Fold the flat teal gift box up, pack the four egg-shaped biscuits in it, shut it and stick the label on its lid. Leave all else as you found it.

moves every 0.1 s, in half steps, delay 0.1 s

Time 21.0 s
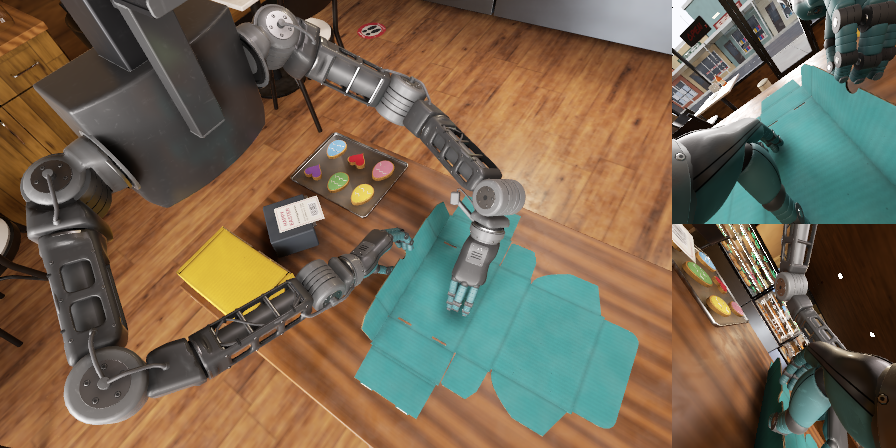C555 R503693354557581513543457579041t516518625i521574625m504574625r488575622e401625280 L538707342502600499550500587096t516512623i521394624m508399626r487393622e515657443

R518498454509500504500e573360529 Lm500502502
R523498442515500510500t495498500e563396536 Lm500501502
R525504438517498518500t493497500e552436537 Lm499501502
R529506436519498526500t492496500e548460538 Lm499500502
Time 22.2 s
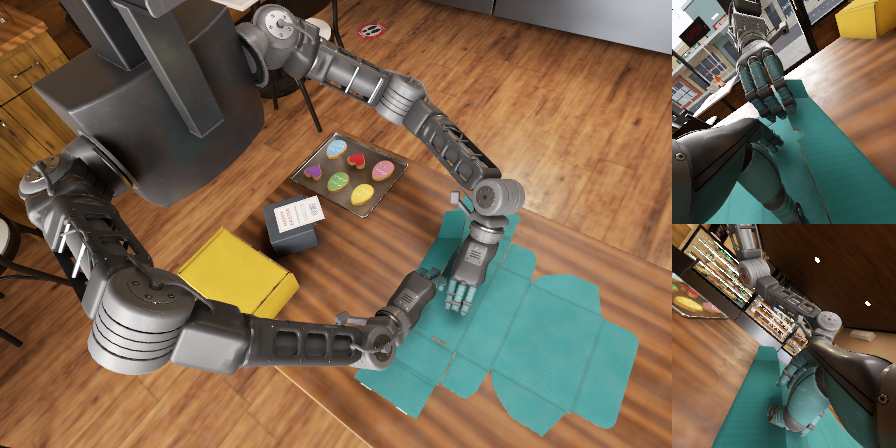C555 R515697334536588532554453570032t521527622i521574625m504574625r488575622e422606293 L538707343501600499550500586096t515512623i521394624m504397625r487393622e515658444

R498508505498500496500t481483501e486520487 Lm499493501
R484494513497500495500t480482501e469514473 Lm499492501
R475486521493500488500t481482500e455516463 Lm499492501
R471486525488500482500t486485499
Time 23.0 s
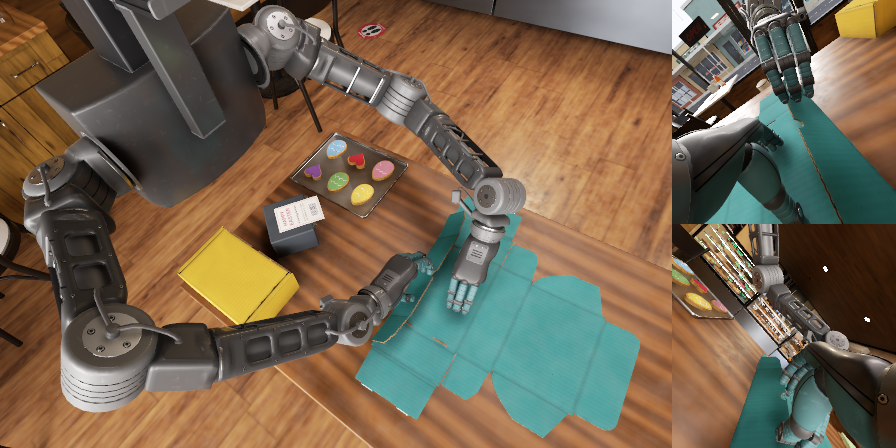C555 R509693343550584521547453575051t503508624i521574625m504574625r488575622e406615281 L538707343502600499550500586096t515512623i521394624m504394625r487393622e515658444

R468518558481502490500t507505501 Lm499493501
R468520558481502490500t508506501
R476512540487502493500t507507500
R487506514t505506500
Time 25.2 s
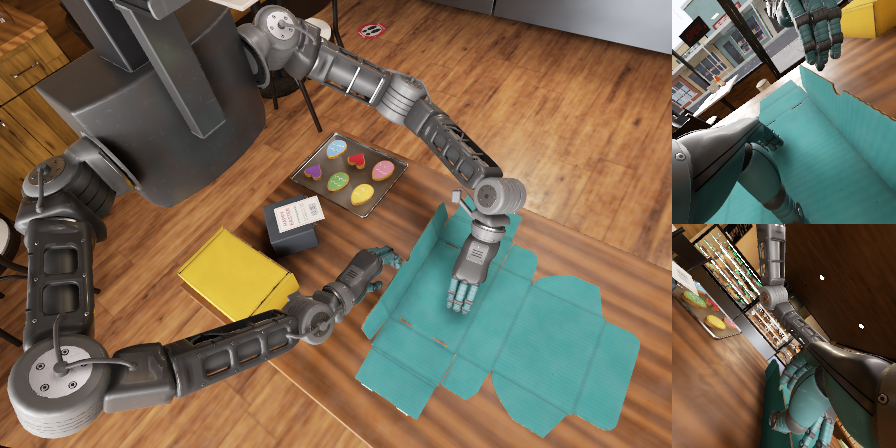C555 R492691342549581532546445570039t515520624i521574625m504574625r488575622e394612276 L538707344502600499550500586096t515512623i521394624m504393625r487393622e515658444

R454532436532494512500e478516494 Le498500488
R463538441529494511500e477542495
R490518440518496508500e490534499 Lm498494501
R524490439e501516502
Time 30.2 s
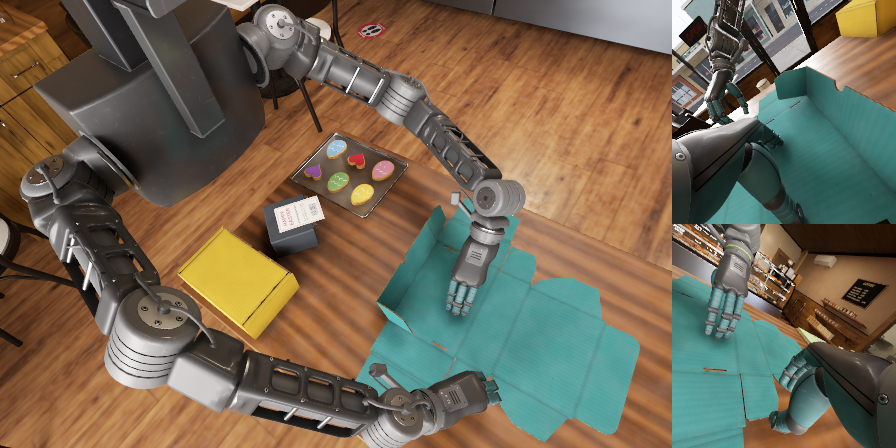C555 R528702285523597507592476531040t515520624i521574625m504574625r488575622e420616291 L538707343502600499550500587096t515512623i521394624m503389624r487393622e515657443

R503524496e504532507 Lm501511504
R503532496500498500500e506540511 Lm501512504
R500530500e505536509 Lm501512503
R502520508e504524507 Lm501513503
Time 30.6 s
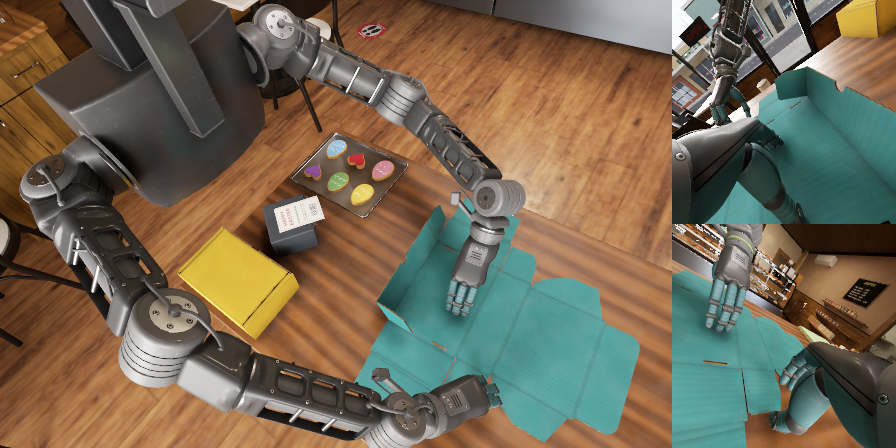C555 R529706284523597508592475532040t515519624i521574625m504574625r488575622e421622292 L538707342502600499550500587096t515512623i521394624m503390625r487393622e515657443

R504516516e504516507 Lm502513503
R505514522e506514506 Lm501513503
R508514527t500501501e507514508
R505514525e506514506 Lm501513503
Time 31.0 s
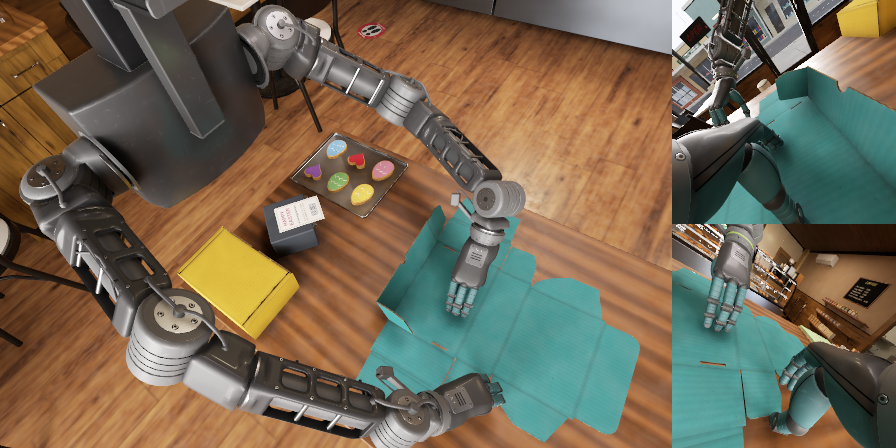C555 R531706286523597507592476532041t513518624i521574625m504574625r488575622e422623294 L538707342502600499550500586096t515512623i521394624m504392625r487393622e515657443

Rt502502501
R496514514505500497500t503503501
R494512510512500493500t504503500
R493510508517500489500 Lm501513504
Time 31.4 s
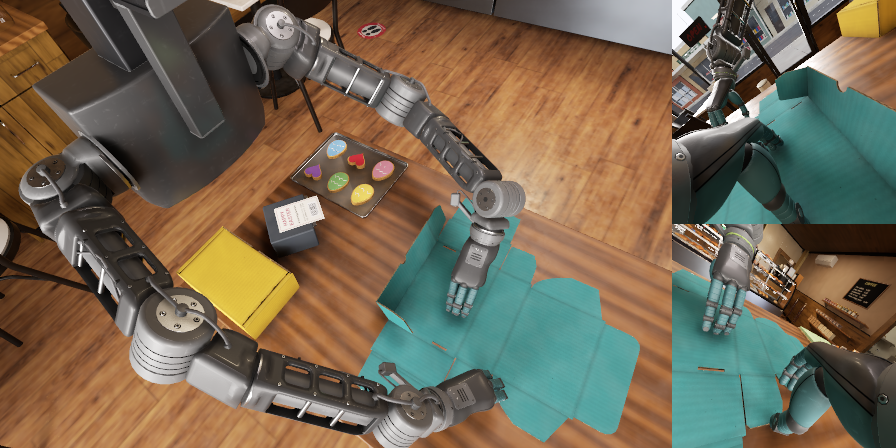C555 R531706287524597510591474531042t512517625i521574625m504574625r488575622e422624293 L538707342502600499550500586096t515512623i521394624m504392625r487393622e514657443

R490506508520498487500t505504500 Lm501514504
R493502508521498484500t505504500
R495498507523500483500t506504500
R495494507524500485500t507505500
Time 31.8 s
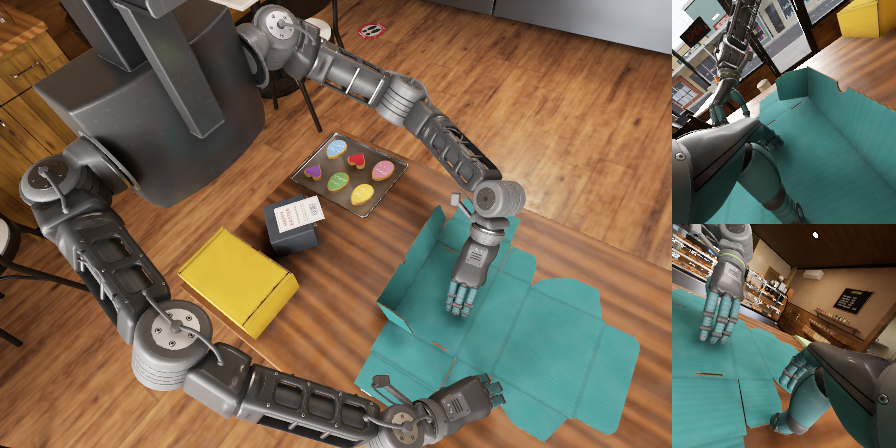C555 R531705286533592522588461527042t512517625i521574625m504574625r488575622e418631292 L538707342501600499550500587096t515512623i521394624m504393625r487393622e515657443

R495492507524500485500 Lm501514503
R495492507522500486500t508506500
R497492506522500486500t508508499
R499488510518500488500t508508499
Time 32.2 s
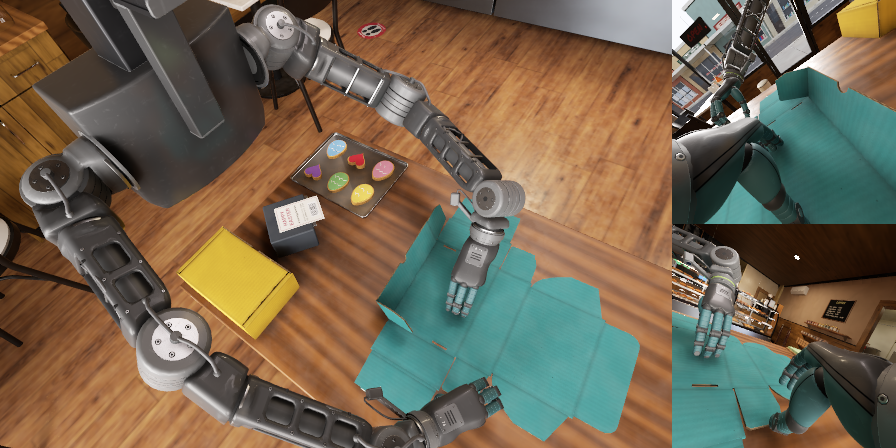C555 R530702286542584535584450521042t514517625i521574625m504574625r488575622e417637293 L538707342501600499550500587096t515512623i521394624m504394626r487393622e515657443

R501486515
R503482519505500497500t507509499
R505478522
R508476527t507509499 Lm500511502
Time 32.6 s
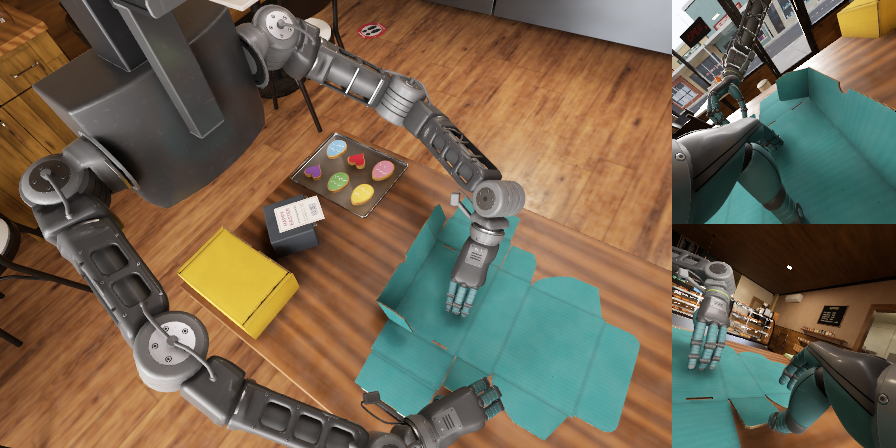C555 R530698286544581538582447519041t514518625i521574625m504574625r488575622e415636291 L537707342501600499550500587096t515512623i521394624m504395626r487393622e515657443

R513476532
R516476537t507508499 Lm500509502
R518476541 Lm500507503
R521484546 Lm500506503
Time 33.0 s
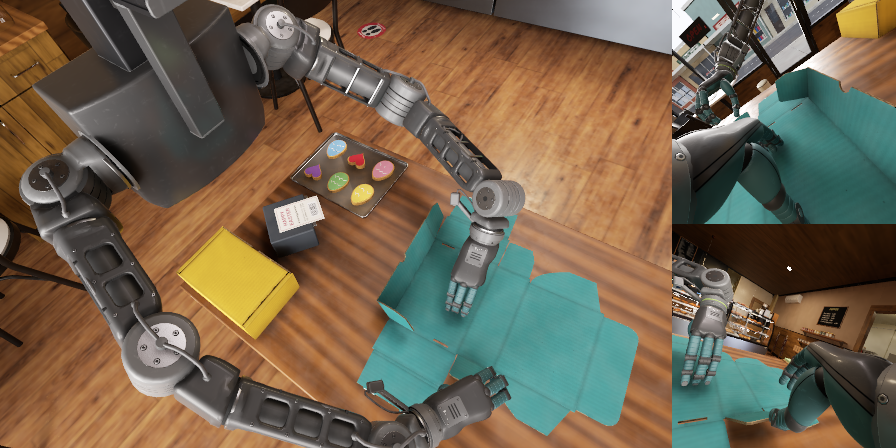C555 R533692290544581538582446518035t518524624i521574625m504574625r488575622e415632290 L537707342501600499550500586096t515512623i521394624m505398625r487393622e515657443

R523498551t503502500 Lm500504503
R524510553t500497501 Lm499503503
R525520550t496492502 Lm499503503
R522526545t493486503 Lm499503503
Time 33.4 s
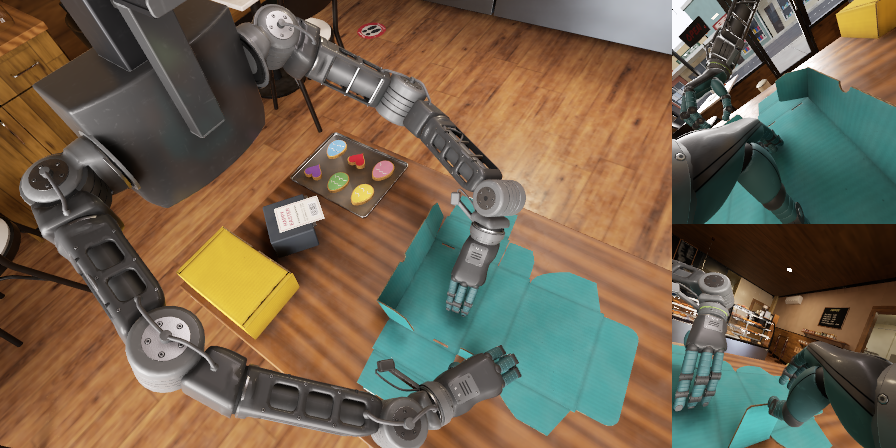C555 R539690299544581539582446518026t524533622i521574625m504574625r488575622e418631292 L538707342501600499550500586096t515512623i521394624m505396626r487393622e515657443

R520524544t492484503 Lm499503503
R521514539t494491501 Lm499503502
R521520534t496494500 Lm499503502
R518528533t497497500 Lm498502502
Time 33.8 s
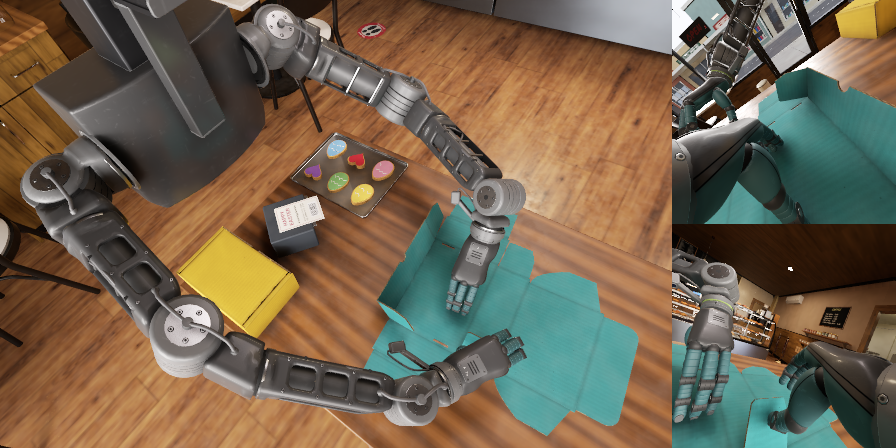C555 R544695307544581539582446518043t514517625i521574625m504574625r488575622e423635298 L538707343501600499550500586096t515512623i521394624m505396626r487393622e515657444

R516536533
R511538524t499501500
R506528515t500502500 Lm499501502
R494500497t501503500 Lm499501502
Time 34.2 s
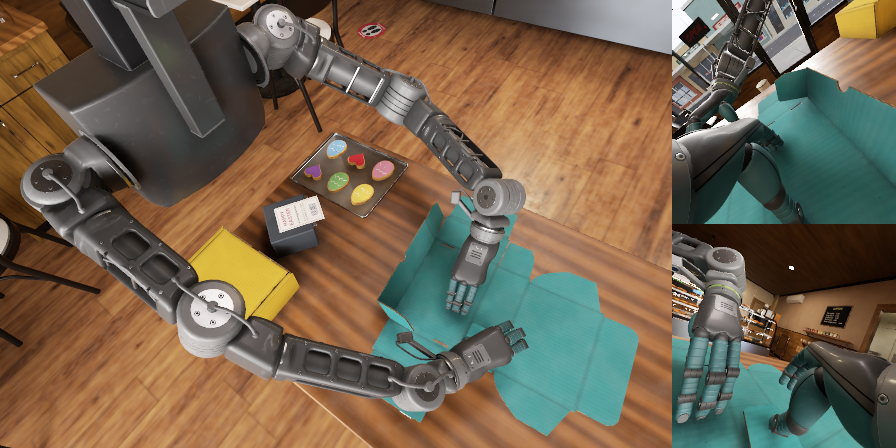C555 R547701312544581539582446518043t513516624i521574625m504574625r488575622e428640306 L538707343501600499551500586096t515512623i521394624m504395626r487393622e515657444

R478464473
R466450455t501502500 Lm499501502
R460464449t501501500
R460488451t501501500 Lm498501502
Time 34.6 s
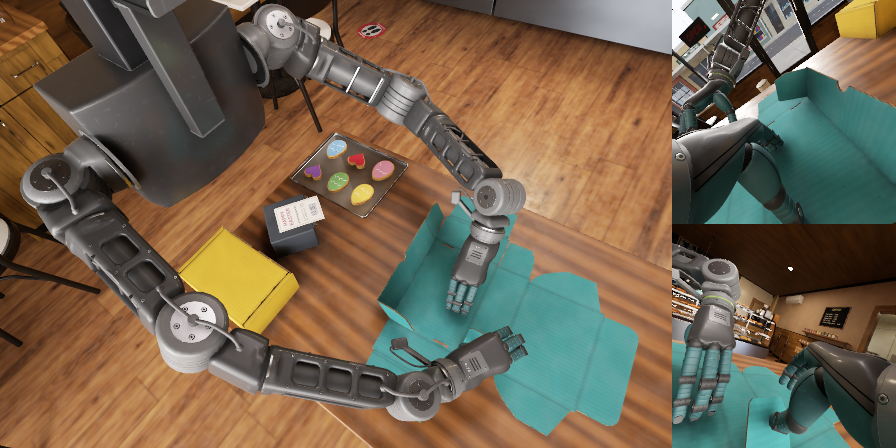C555 R542694304545581539582446518041t514519624i521574625m504574625r488575622e421634296 L538707343501600499550500586096t515512623i521394624m505395626r487393622e515657444

R458504448 Lm498500502
R464510456
R480508477 Lm498500502
R494504497
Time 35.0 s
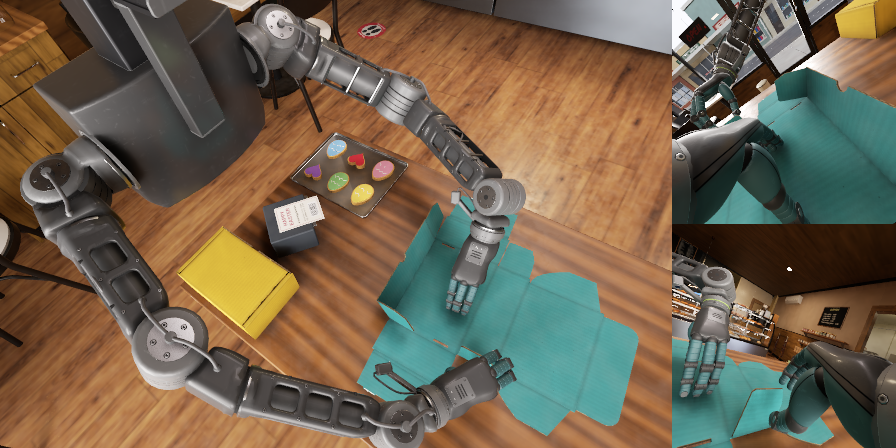C555 R536694295545581539582446518040t515519624i521574625m504574625r488575622e416634292 L538707343501600499550500586096t515512623i521394624m504395625r487393622e515657444

hold
Lm498499501
R495500503t500495500i500505500m500505500r500505500 L492528507t500496501i500504501m499504501r500505500
R492494523493494508500t500484500i500517500m500517500r500515500 L492506507t500489501i500512501m500512500r500512500
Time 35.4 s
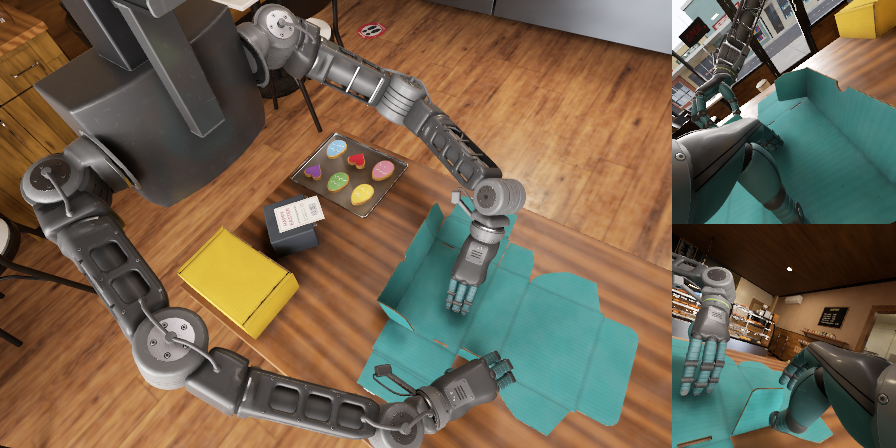C555 R536694296545581539582446518042t515518624i521575625m504575625r488576622e416634292 L538707343501600499551500586096t515511623i521395625m504394625r487395622e515657444

R487490546485490518500t500473500i500527500m500524501r500522500 L490476508511500499500t500486501i500514501m500513501r500512500
R485492561478486523500t501474499m500525500r500523500 L484450516501500502500t499487500i500512500m502513501r500512500
R485500565478486523500t501484498 L479434525488500507500t499488500i500511500m501512500r500512500
R486504567478486523500i500505498m500508499r500509499 L472440536482500510500t500488500i500511500m500512500r500512500
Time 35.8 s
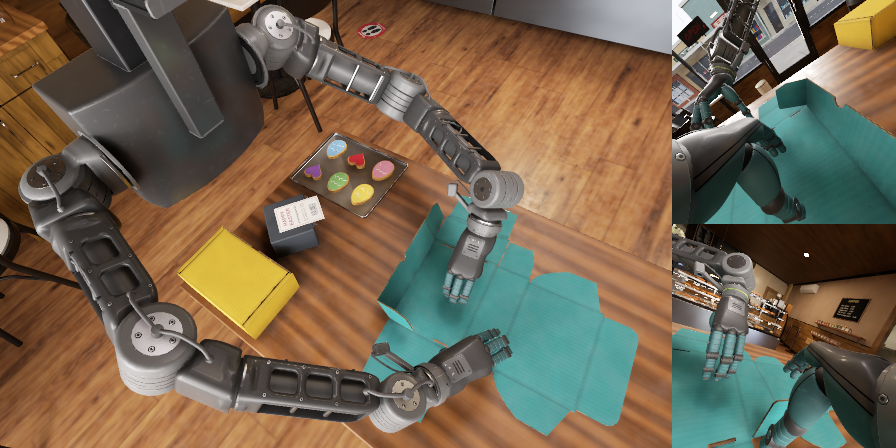C555 R533693306529590531587461532096t515490623i521602625m504604626r487602622e418622290 L534699346499600498550502586068t515494624i521413626m504409626r488411622e516656449

R484510566478486523500 L465446544480500513500t500487500i500511500m500512500r500512500
R483512564478486521500r500503500 L462452548478500514500t500490500i500506500m500512500r500506500
R484514563477486520500e536450533 L467458552478500514500t500493499i500504499m500502499r500505500
R484516563475484521500e534460536 L467466557480500513500t500499500i500504500m500503500r500504500
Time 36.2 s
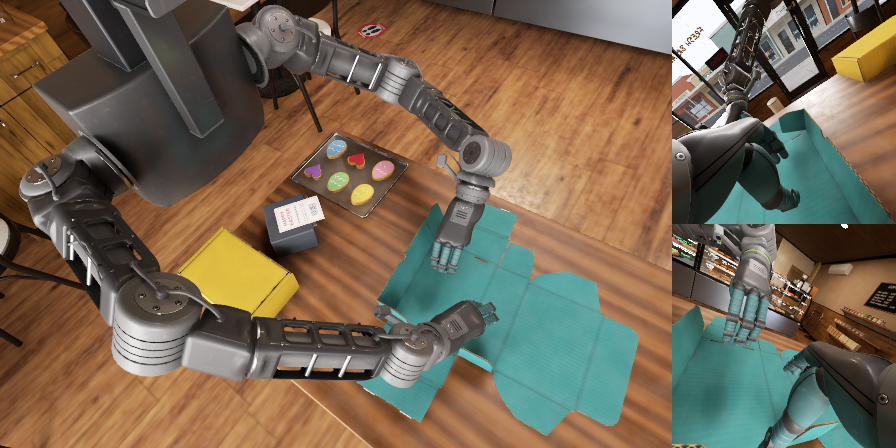C555 R529696319512598517587481545096t515488623i521601626m504606625r487607622e425609295 L527688355490598482549520585043t515481624i521423625m504423625r488422622e513656465

R484520563475484521500e540468544 L466472562478500514500t501493499i500506499m500504499
R485528561477486520500e541474550 L468482567478500514500t502480495i500513498m500509498
R488534552476488518500e537484551 L471492573477500512500t500497500i500502500m500501500
R492524532483492511500 L476504573477500512500t499507501i500496501m500499501
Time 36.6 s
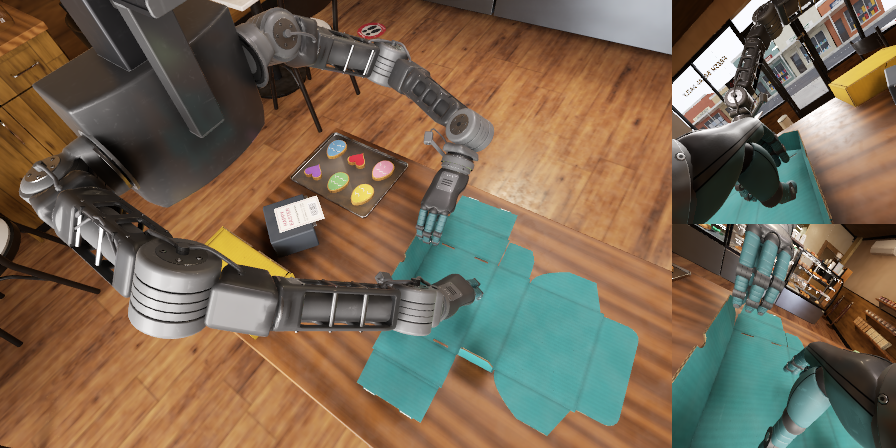C555 R525701331498600500583502555096t515488623i521601626m504606625r487607622e433604305 L520683369481592467546538580023t516468622i521433624m504429624r488425622e507655483

R498510513493496504500 L480518572478500514500e457484576
L491532567478500514500
R501500497 L503546560477500512500
L514560547477500512500
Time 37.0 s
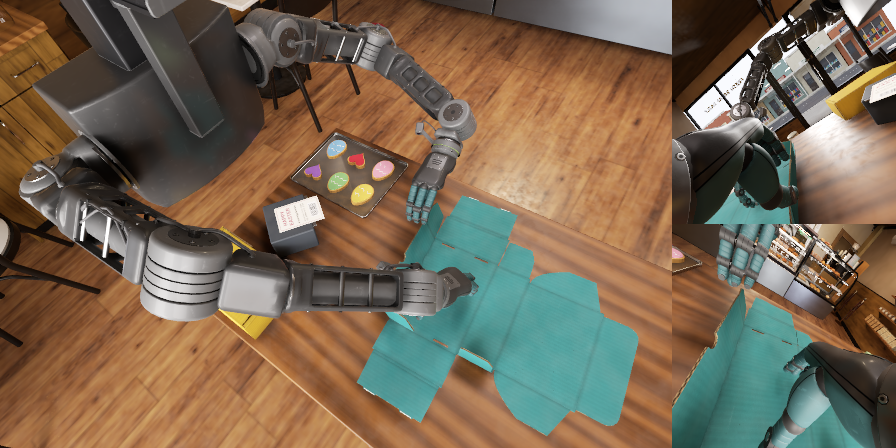C555 R525702332496600497582505557096t515488623i521601626m504606625r487607622e434603306 L518688382473584452541555573038t515480624i521426625m504426625r488425622e497654497

L522564531480500513500
L517544514487500509500
L506518503
hold
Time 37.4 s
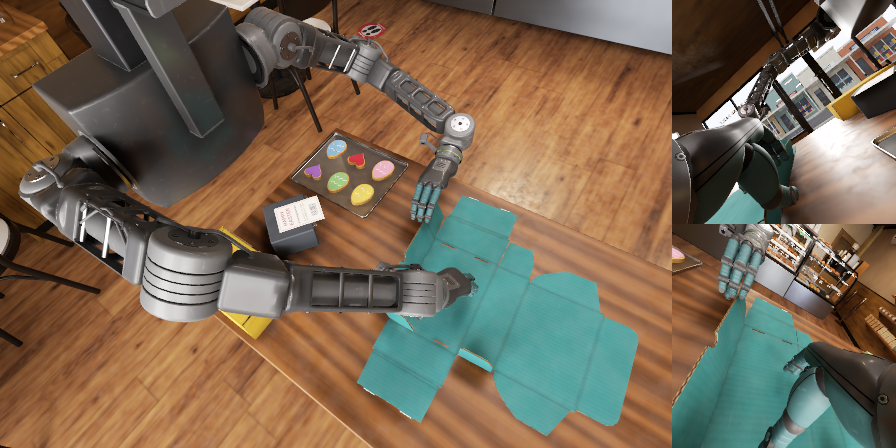C555 R525702332496600497582505557096t515488623i521601626m504606625r487607622e434603306 L521697386468576443537565566039t515480624i521426625m504426625r488425622e492661495

hold
hold
hold
R502500499
R504500500
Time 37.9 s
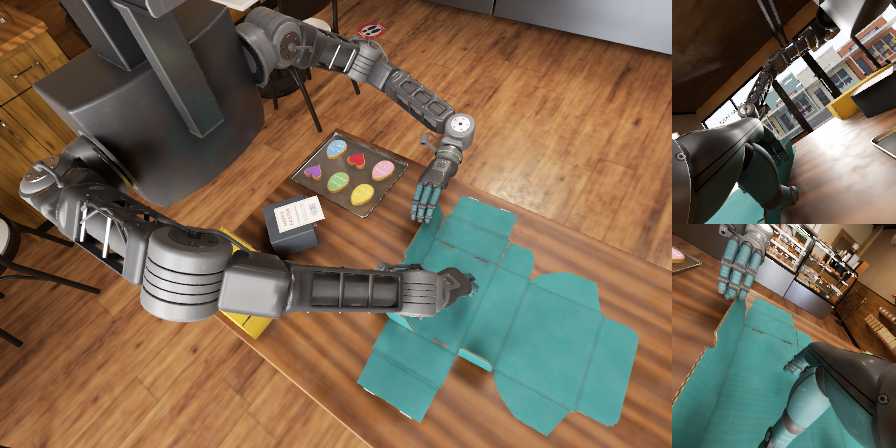C555 R525702332496600497582505557096t515488623i521601626m504606625r487607622e434604306 L521697386468576444537565567039t515480624i521426625m504426625r488425622e492661495

hold
hold
hold
R500516500e501518497
R501530502e500534496
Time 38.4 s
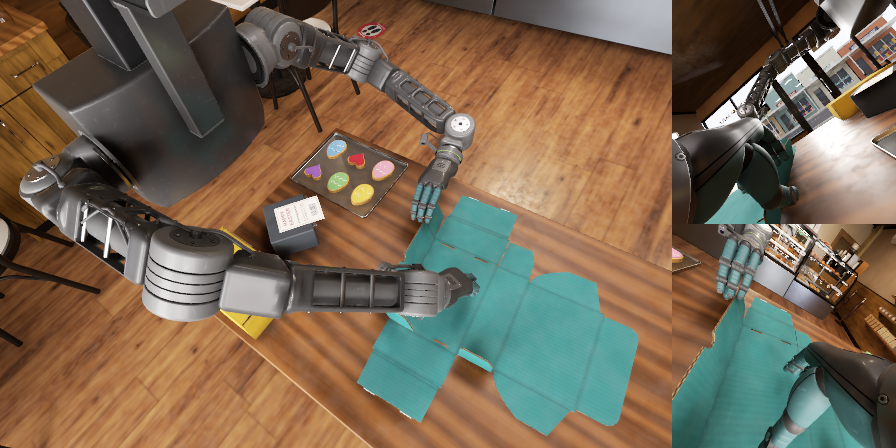C555 R525702332496600497582505557096t515488623i521601626m504606625r487607622e434605307 L521697386468576444537564567039t515480624i521426625m504426625r488425622e492661495

R497534499e499536494
R495528498e496526493 L506498499
R492528498e497520495 L537482489
R488532500e499524498 L566468480e518502479
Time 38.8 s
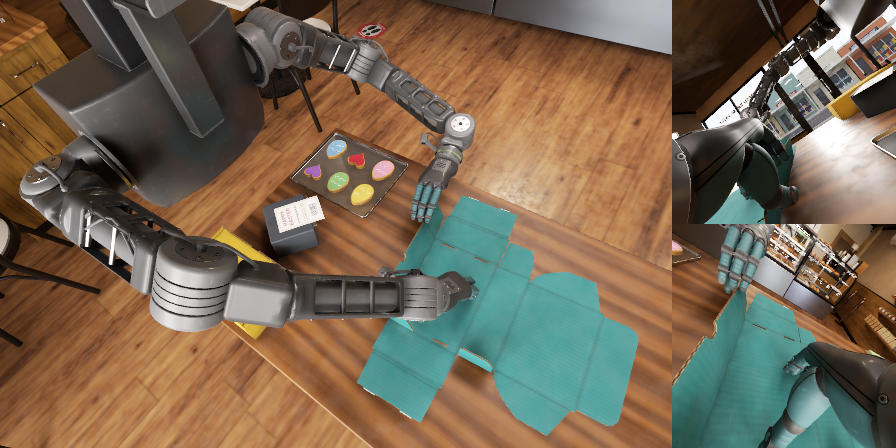C555 R526707332498600498582503557096t515488623i521601626m505606624r487607622e433610305 L522697386468576444537564567039t515480624i521426625m504426625r488425622e494661493

R488532500i500505498m498500502 L574470469e544502446
Ri500506498 L561484462
Ri500506498m497499503 L545494453
Ri500506498 L531500449
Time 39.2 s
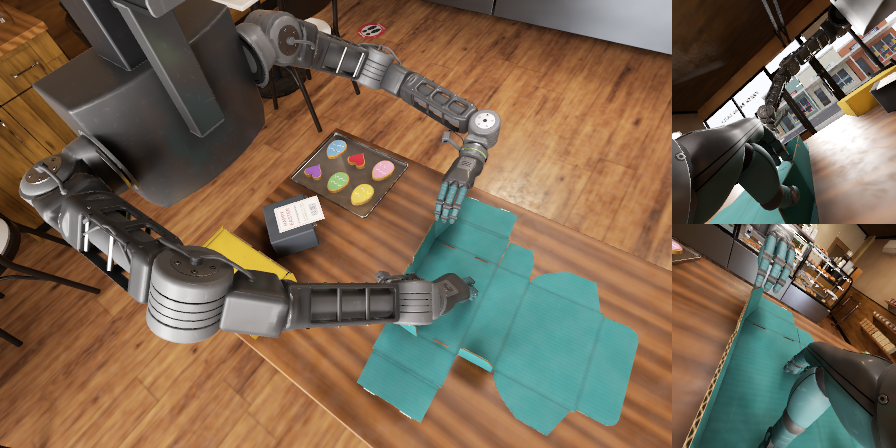C555 R526708332501600499582500557096t515488623i521604625m506607623r487607622e432612303 L536692379468576444537565566039t516480624i521426625m504426625r488425622e502662481

Ri500502499m496499503 L515504448503500496500
Ri500499500m496499504 L501508447506500494500t498500501
Ri500498501 L487512450509498495500
Rm496499504 L476512452511498494500
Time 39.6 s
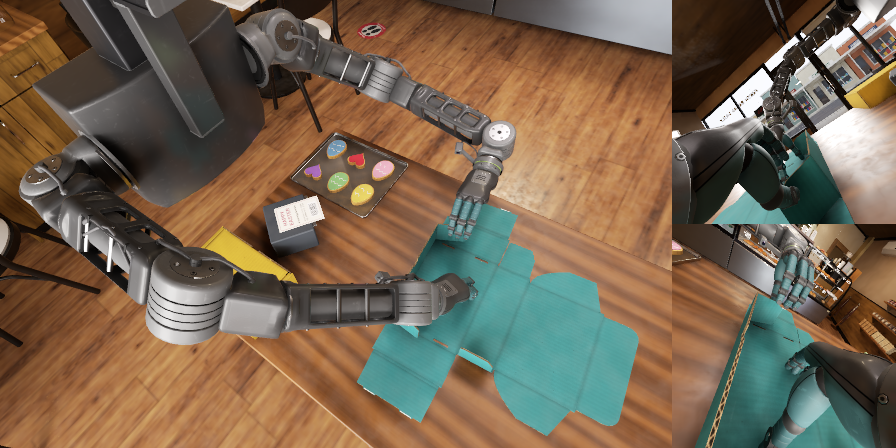C555 R526708332501600499582499557096t515487623i521607624m505606624r487607622e432612302 L539693368470579446539562568040t515481625i521426625m504426625r488425622e505664472

L463510461511500494500t499499500
Rm495499502 L456508469509500495500
L453508480507500496500e500498512
L450510488507500496500
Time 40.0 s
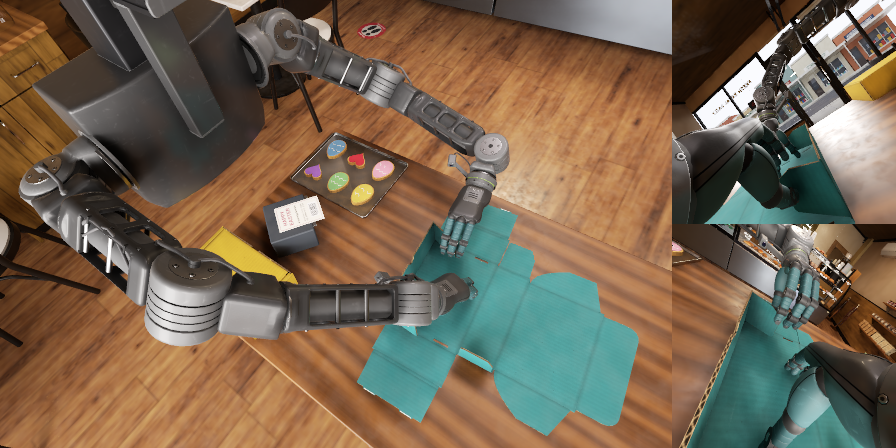C555 R526707332502600500582499557096t515488623i521606624m505606625r487607622e431612302 L531695360473583452541555573040t514481625i521426625m504426625r488425622e505665471

L452510496t501499499
Rm495500502 L455510502t501499499
L470508503t501499499
L490502503
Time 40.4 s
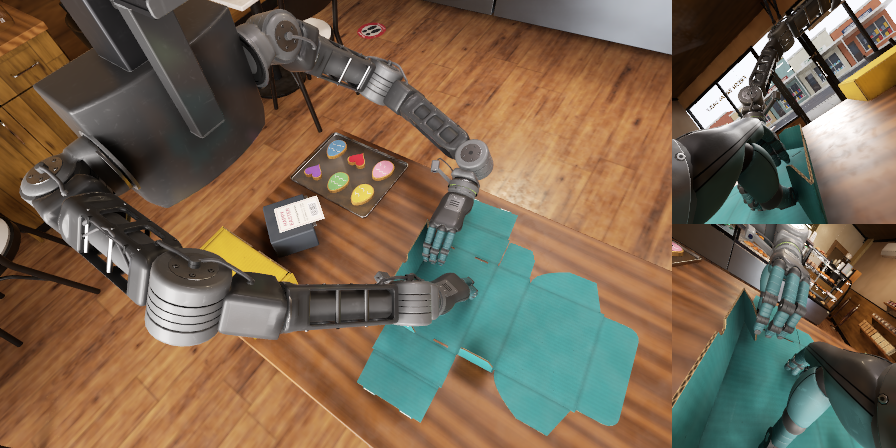C555 R525707332502600500582499557096t515488623i521606624m504606625r487607622e431612302 L522697359474585454542553574039t514480624i521426625m504426625r488425622e503665475

L529494503498500501500t502499500
L563490507496500502500
L575488520491500505500
L567488539488500507500t500501501
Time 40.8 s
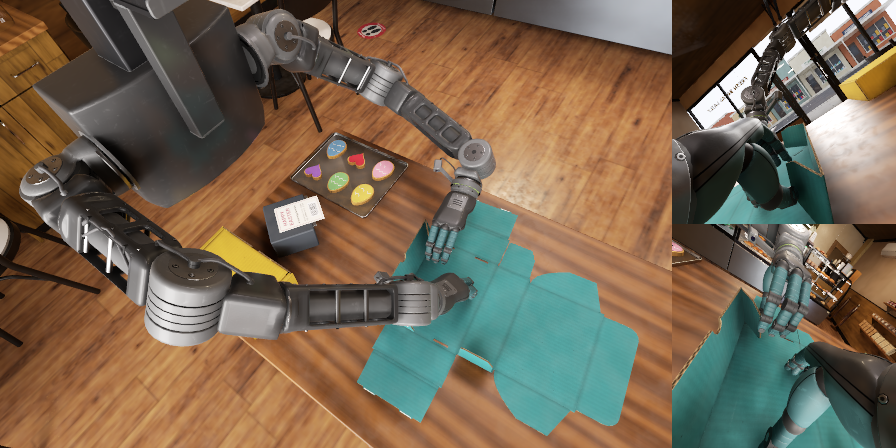C555 R525707332502600500582499557096t515488623i521606624m504606625r487607622e431612302 L530696360473584452541555573038t515480624i521426625m504426625r488425622e505665471

Rm495500502 L547486556488500507500
L534484561489498506500
L543494538500488500500
L562506505513476495500e515480503
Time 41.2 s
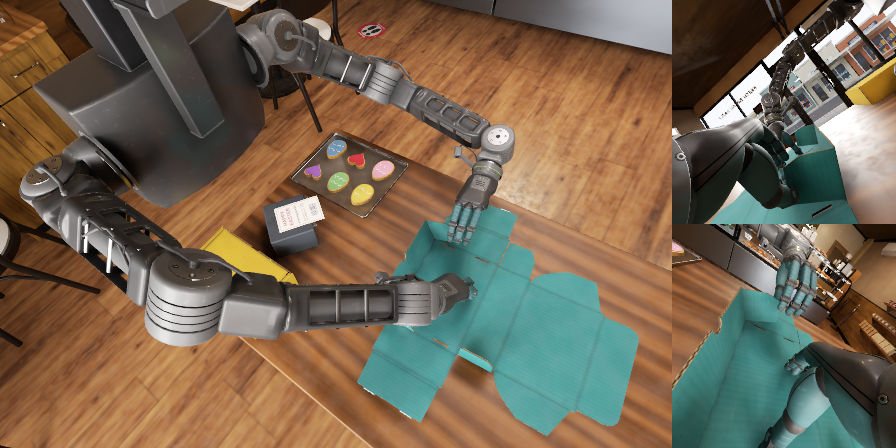C555 R525708332502600500582499557096t515488623i521606624m504606625r487607622e431612302 L540693370470578445537562569039t515481625i521426625m504426625r488425622e504664474

Rt500501500 L574510485522470490500
L576512481525470491500
Rt499500500 L575512482523470492500
L576512481524468494500
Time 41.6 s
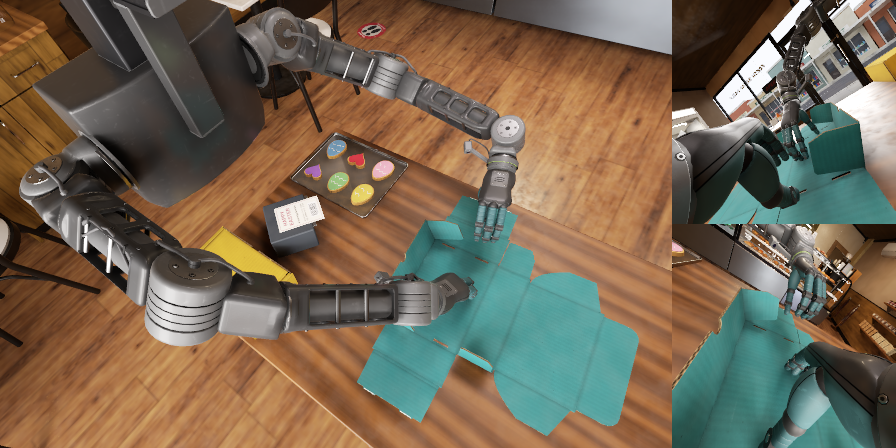C555 R525707332502600500582499557096t515488623i521606624m504607625r487607622e431612302 L556695367485587454525549584039t515481625i521426625m504426625r488425622e510659471

L576512481525468495500
L574514480523468496500
L572518481523470496500
L567522484522472499500
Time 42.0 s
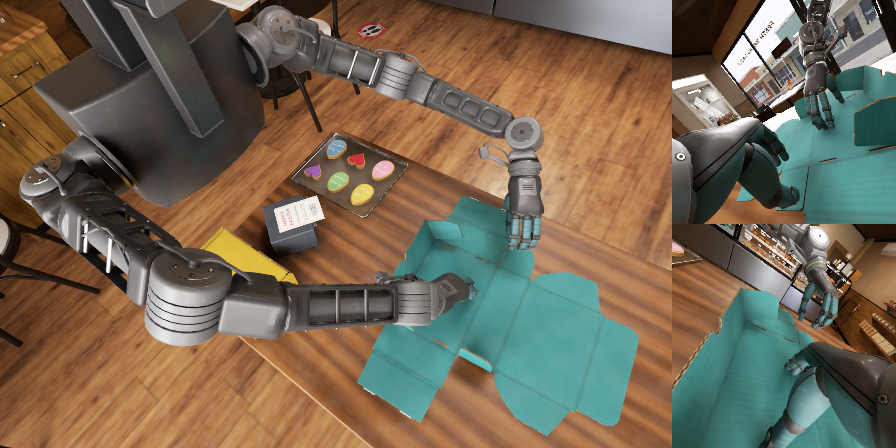C555 R525707332502600500582499557096t515488623i521606624m504607625r487607622e431612302 L572698364497594467506533594039t515481625i521426625m504426625r488425622e515655462

L543514490515482499500
L514506497506492499500
hold
Rm495499503 L497502504
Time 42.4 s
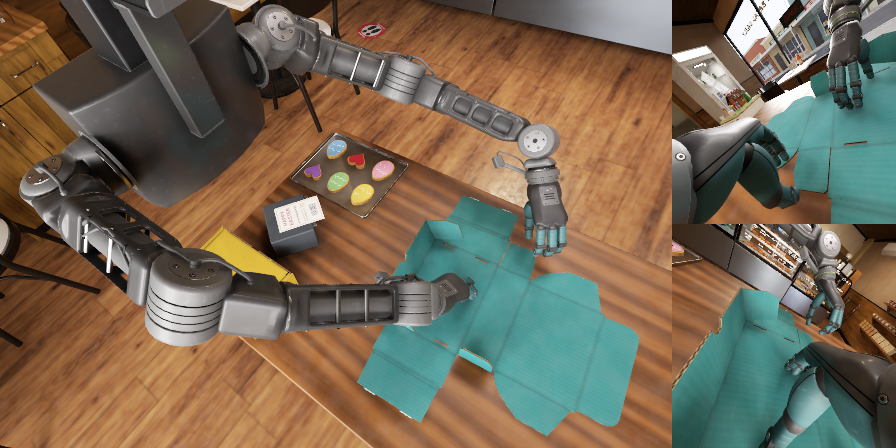C555 R525707332502600500582499557096t515488623i521606624m504607625r487607622e431612302 L580701362501597476495524597039t515481625i521426625m504426625r488425622e516654458

Rt501500500
hold
Rm496499502
L497502504
hold
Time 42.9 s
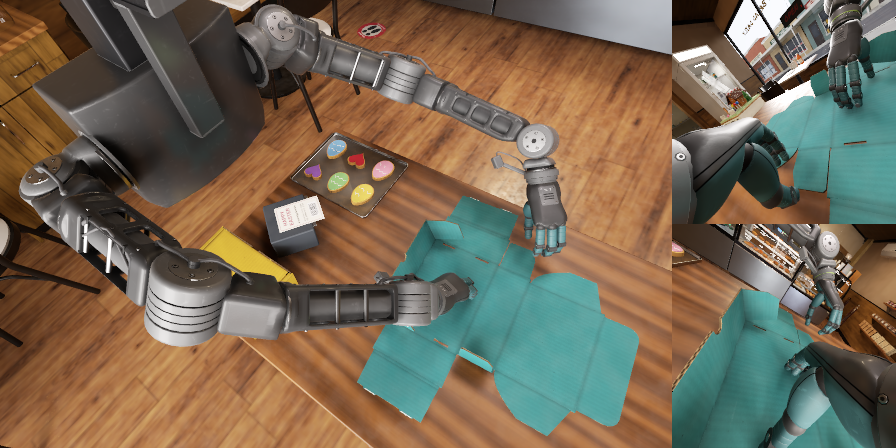C555 R525707332502600500582499557096t515488623i521606624m504607626r487607622e431612302 L580701362501597476496524597039t515481625i521426625m504426625r488425622e516654458

hold
L498502501
Rm496499501
L498510501
L496526497
L494536497
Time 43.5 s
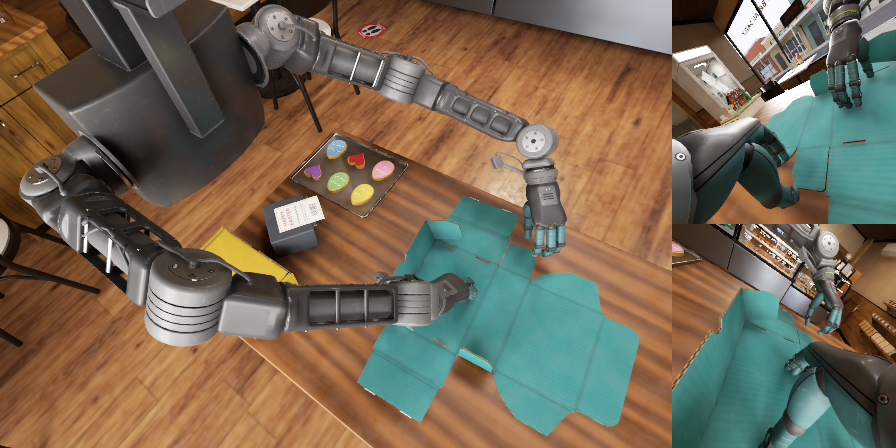C555 R526708332502600500582499557096t515488623i521606624m504607625r487607622e431612302 L580702362501597476496524597039t515481625i521426625m504426625r488425622e516655457

L493532495
L493520492e500502496
L490518490
L485518485
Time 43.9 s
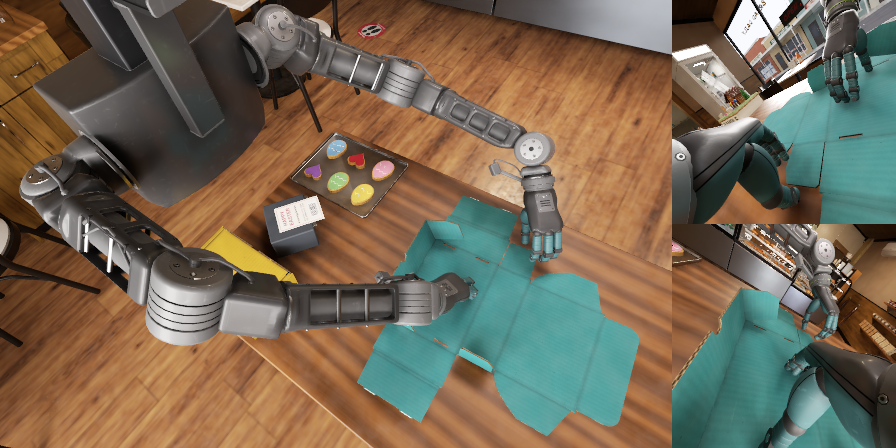C555 R526708332501600500582499557096t515488623i521606624m504605625r487607622e432612302 L580706361501597476495524597041t516482625i521426625m504426625r488425622e516655457

L479518482
Rm496501502 L480518484t500497500
hold
L489516497495502503500t503497500
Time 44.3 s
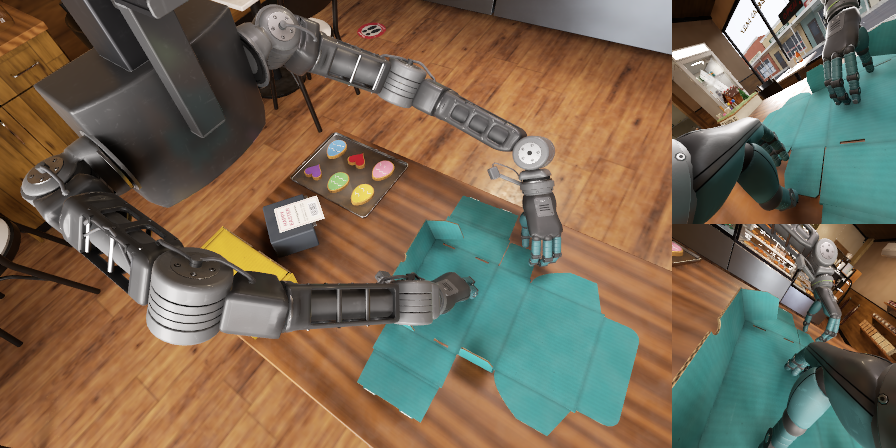C555 R526708332501600500582499557096t515488623i521606624m504605625r487607622e432612302 L578706358502597477495523597041t512482624i521426625m504426625r488425622e516655456

Rt500501500m496502503 L491512500488502507500
L492510502483500511500t504497500
L496506505480500513500t504497500
Rt500499500m496502502 L496502505478500514500t505497500
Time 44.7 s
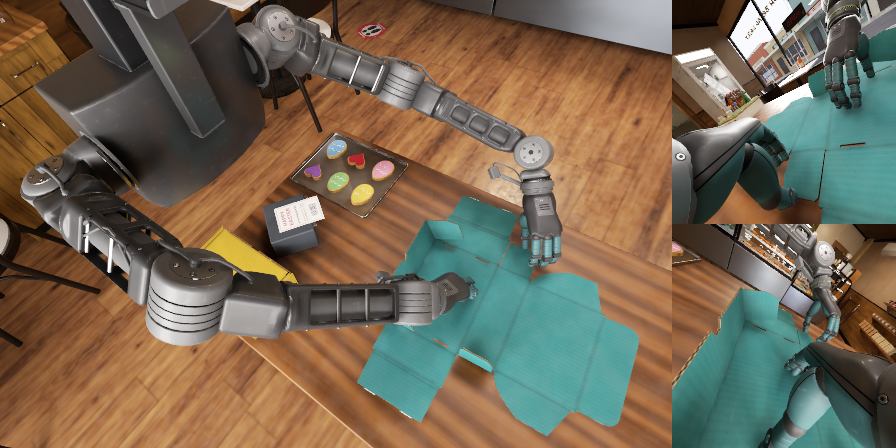C555 R526707332502600500582499557096t515489623i521606624m504606626r487607622e431612302 L578706358497595470495530595039t512480624i521426625m504426625r488425622e515657455

L495498503476500515500t505498500
Rm496502501 L495494503476500515500t506498500
L496492502478500514500
L496490502478500514500t508496500
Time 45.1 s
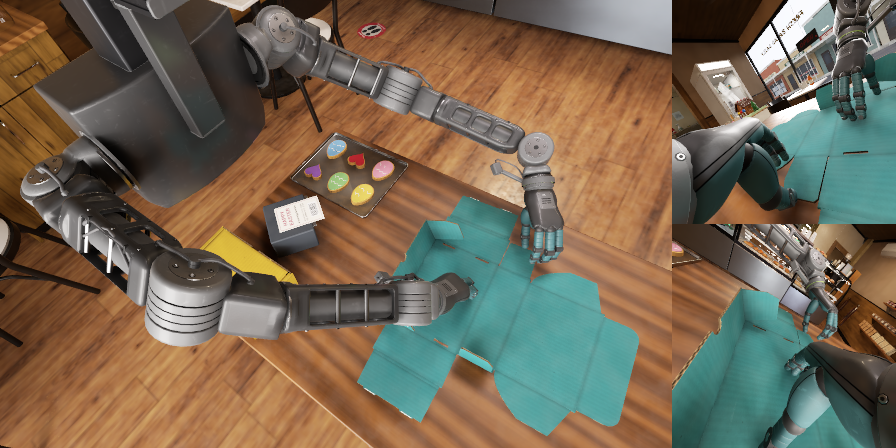C555 R526707332502600500582499557096t515487623i521606624m504606626r487607622e431612302 L578704359488589456491544590041t512482624i521426625m504426625r488425622e513660453

L498490501478500514500
L496488500482500512500t507493500
L493484495t507493499
L490480490t507491499
